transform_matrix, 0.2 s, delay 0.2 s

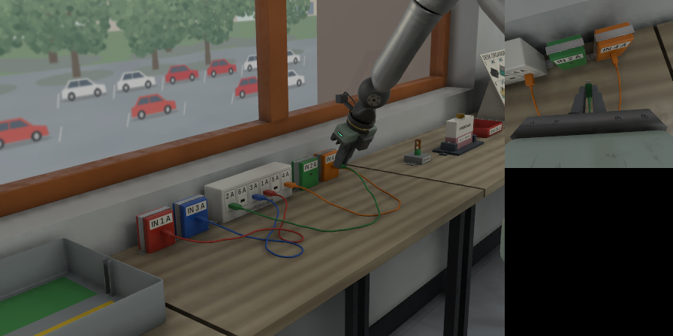R 639 -58 831, 48 -9 -87, -18 -98 1, 12. Base. Camera -221 1237 1255, 65 -71 -27, -75 -66 -4
matrix: 0.857 -0.175 0.485 0.639 -0.149 -0.984 -0.093 -0.058 0.494 0.007 -0.870 0.831; gripper: 0.012
base: 0.000 0.000 0.000

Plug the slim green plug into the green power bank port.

matrix: 0.868 -0.010 0.497 0.672 -0.006 -1.000 -0.009 -0.035 0.497 0.004 -0.868 0.806; gripper: 0.000
